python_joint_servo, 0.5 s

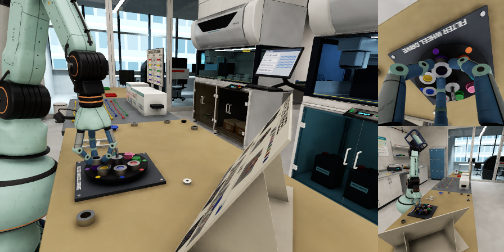R joints 68 -1 140 15 38 -100, 95 -270 62, 0 0 -100, 94 35 0, 28, tips 0 -21 145, 20 12 146, -19 11 146. Torso joints 232. Base. Camera -86 -878 328, 63 73 -27, 76 -65 4
arm.servo_j([1.192, -0.009, 2.438, 0.259, 0.662, -1.753])
arm.gripper.move(0.028)
arm.move_thumb(0.000, -0.021, 0.145)
arm.move_index(0.020, 0.012, 0.146)
arm.move_middle(-0.019, 0.011, 0.146)
torso.move(0.232)
base.move(0.000, 0.000, 0.000)

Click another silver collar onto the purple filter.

arm.servo_j([1.183, 0.035, 2.455, 0.280, 0.602, -1.771])
arm.gripper.move(0.013)
arm.move_thumb(0.000, 0.006, 0.130)
arm.move_index(-0.016, -0.008, 0.119)
arm.move_middle(0.017, -0.009, 0.118)
